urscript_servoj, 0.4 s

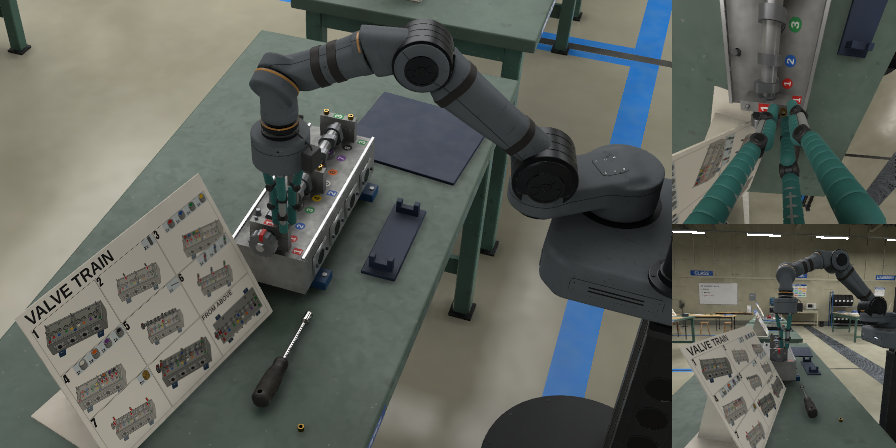R joints -37 23 40 74 -22 78 -148, 610 203 173, 0 0 -100, -64 -77 0, 17. Torso joints 757. Base. Camera 58 1404 1320, 27 -70 -66, -93 -36 1
servoj([-0.6465, 0.3989, 0.7027, 1.2859, -0.3838, 1.3657, -2.5833])
rq_move(222)
set_torso([0.757])
set_base([0.000, 0.000, 0.0000])

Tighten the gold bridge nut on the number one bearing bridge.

servoj([-0.6266, 0.3725, 0.6950, 1.3002, -0.3810, 1.3571, -2.7045])
rq_move(255)
